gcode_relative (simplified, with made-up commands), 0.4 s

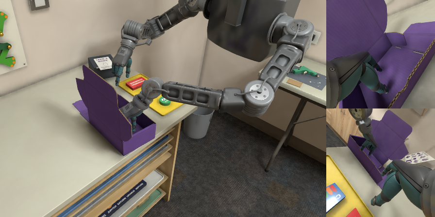R 494 -245 915, 10 3 -99, 90 41 11, 53, tips 15 1 125, 15 93 126, 6 43 74, -10 40 66. L 640 -39 838, 0 -1 -100, -92 38 -1, 35, tips 14 -10 126, 15 -76 129, 6 -44 66, -10 -41 59. Base. Camera 1106 613 1577, -57 -55 -61, -73 67 8

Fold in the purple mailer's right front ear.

T1 G91 G1 X0.1 Y0.3 Z-1.8 A0.0 B0.0 C0.0 S53.0
T2 G91 G1 X-0.5 Y0.1 Z0.1 A0.1 B0.0 C-0.1 S53.2
T2 M100 (thumb) 0.0 8.9 -1.0
T2 M100 (index) 0.0 -9.0 -1.6
T2 M100 (middle) 0.1 -0.2 1.3
T2 M100 (ring) 0.0 -0.8 0.3
